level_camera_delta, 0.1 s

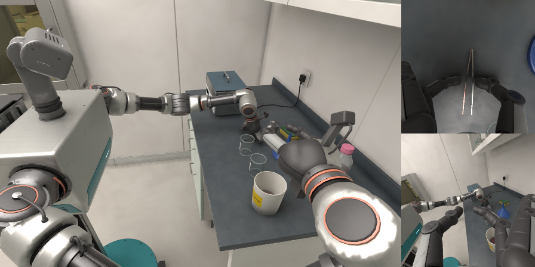R 165 245 362, -4 7 100, 98 20 3, 17, tips 0 -19 145, 23 100 132, 0 17 146, -23 100 132. L 284 685 916, 31 93 18, 36 5 -93, 22, tips 0 21 129, 23 -102 129, 0 -19 131, -23 -101 131. Base. Camera 689, 0 58 82, 100 1 0

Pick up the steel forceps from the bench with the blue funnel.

R500500500500500500501t500499500i500503497m500500500r500503497 L499497500500500500492t500497500i500500499m500505500r500498498 B500500500
